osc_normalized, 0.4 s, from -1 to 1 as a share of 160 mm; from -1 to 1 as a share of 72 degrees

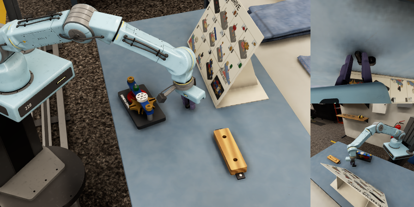R 712 218 19, 2 12 -99, -98 20 1, 23. Camera 1344 -786 1064, -46 60 -66, 83 56 -7

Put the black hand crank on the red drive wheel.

[0.006, 0.002, -0.023, 0.000, 0.000, 0.000, 0.37]
